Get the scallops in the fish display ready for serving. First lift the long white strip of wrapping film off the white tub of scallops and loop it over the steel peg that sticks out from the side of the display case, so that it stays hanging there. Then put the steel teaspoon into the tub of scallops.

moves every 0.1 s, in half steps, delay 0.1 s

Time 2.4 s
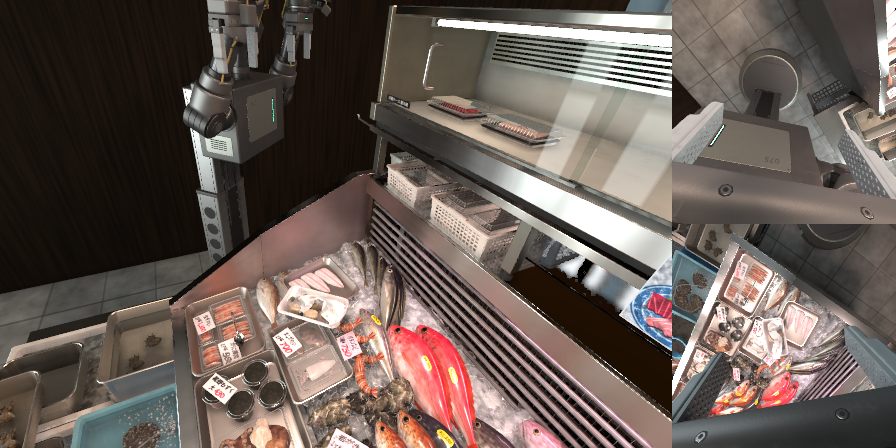C533 R446526450500600500534500594110e439490511 L472530547500600500466500406110e467488611

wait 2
R498504498500500502500
R495508493502502504500
R491516489503502508500
R487522485505502513500
R484530482505504515500
R480534480504506519500e533522475
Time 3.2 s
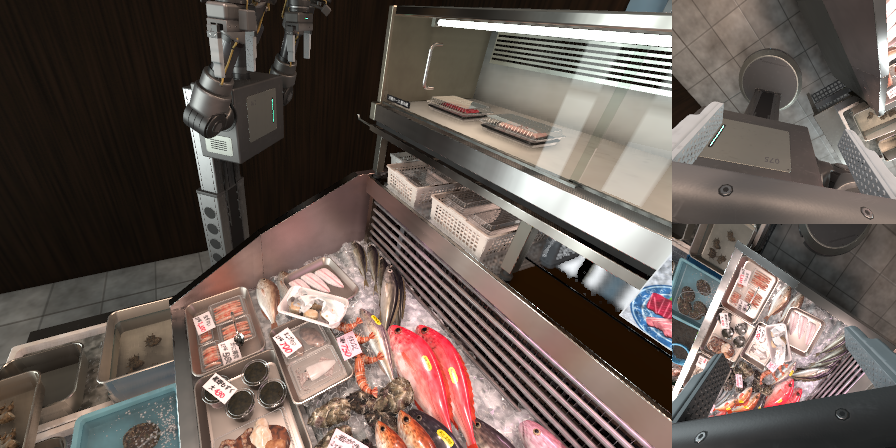C533 R445528449496600501535500594110e441491509 L472530547500600500466500406110e467488611

R474538477506506523500e539528472
R468542475508506525500e546534466
R465546472509506529500e544536460
R457550472511508531500e549542457
R450550473513508535500e551550455
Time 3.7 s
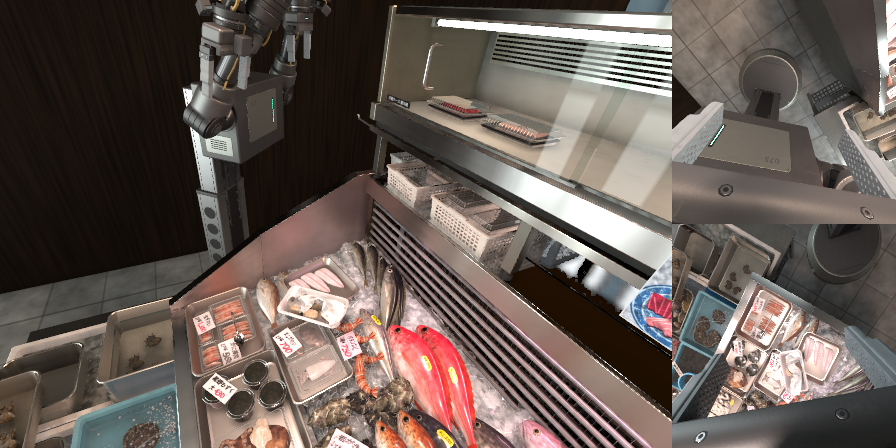C533 R438538443477597508539502592110e450498502 L472530547500600500466500406110e467488611

R444548476512508537500e551558453
R440544478514508542500e553564451
R435540483516510544500e553572449
R431534487515512546500e552580447
R429528491517512548500e550588447
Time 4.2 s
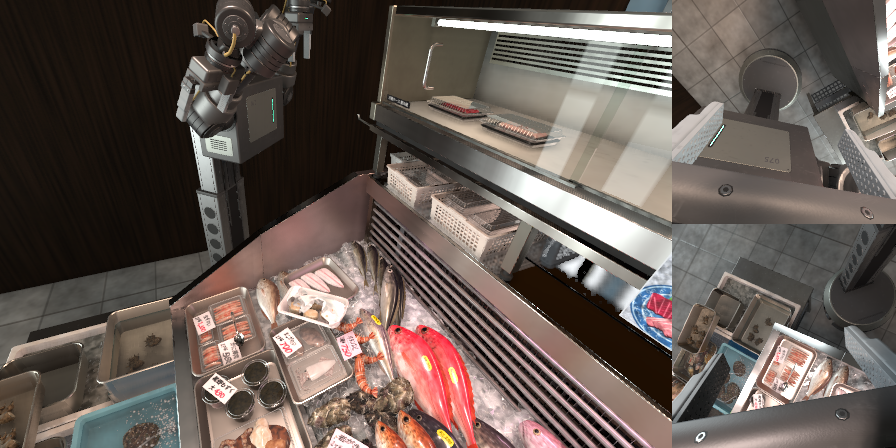C533 R426549437452585520544504590110e462512490 L472530547500600500466500406110e467488611

R426520495519512552500e546598446
R428510499519512554500e544606446
R431498505519514554500e536612445
R437486510520514556500
R442474514522516559500
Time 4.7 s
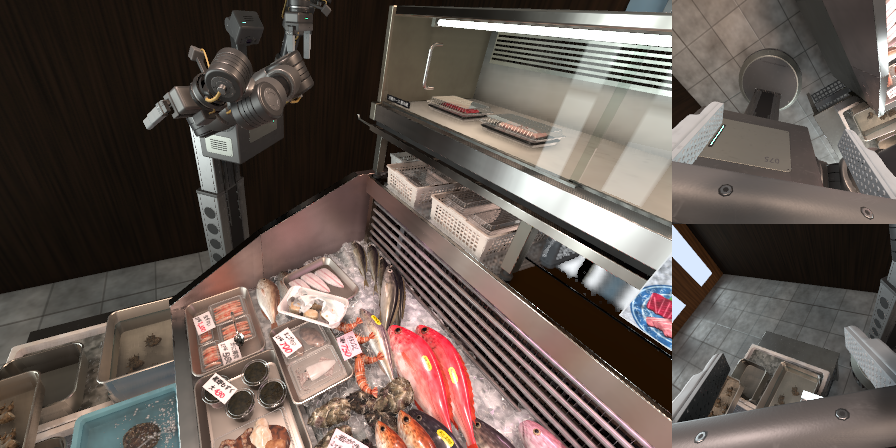C533 R408554436423551538551512585110e472535477 L472530547500600500466500406110e467488611

R454466519522518559500
R465456525522520561500
R475446526522520563500
R481430526526524563500
R485408531534536566500
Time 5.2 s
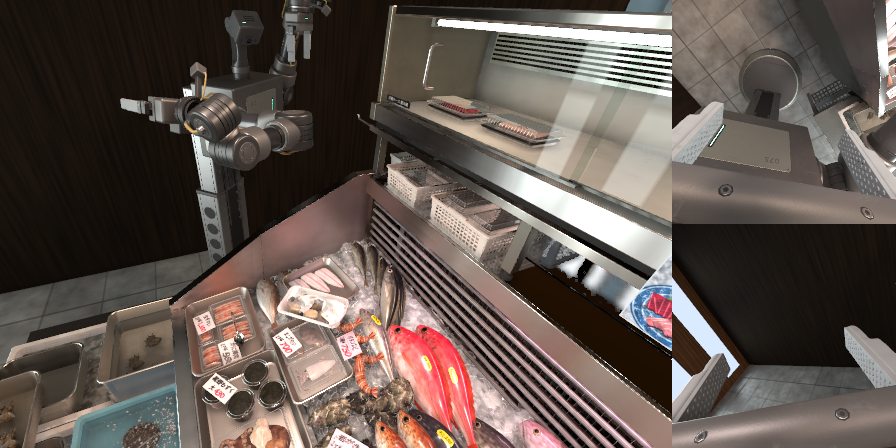C533 R397545440417502556555523580110e475567465 L472530547500600500466500406110e467488611

R495384534540550566500
R513374533540562566500e379614399
R543374532536572564500e359592401
R577388532530578559500
R614406528522586559500
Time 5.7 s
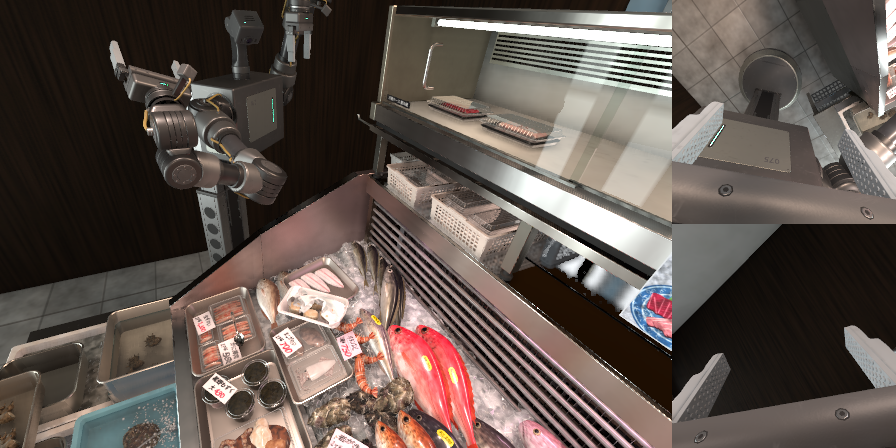C533 R398519448460447574570535563110e453595445 L472530547500600500466500406110e467488611

R643434518514588558500
R666464505504592557500e331524445
R678500486496594558500e333508457
R676540465488590557500e344500470
R660574450486582555500e369494483
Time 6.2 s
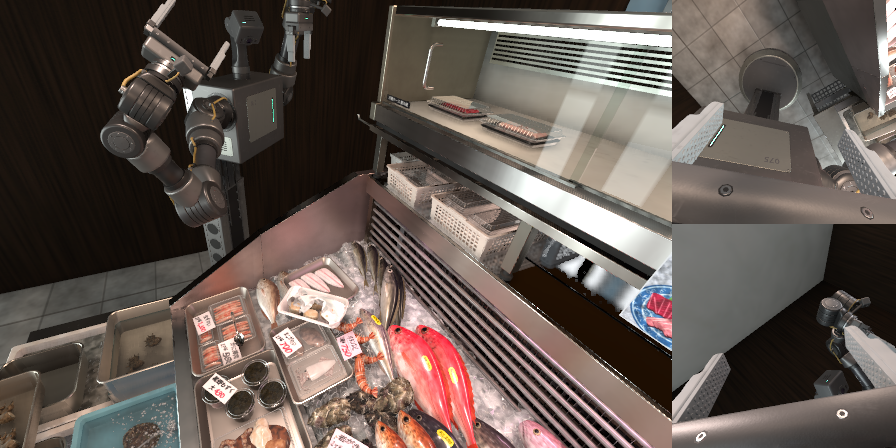C533 R433505451543440568575566511110e415604430 L472530547500600500466500406110e467488611

R637596441485572549500e392496493
R617610435483566547500e406496499
R597618435479558546500e415490502
R579624438475552546500e423482502
R563626438469548545500e432474501
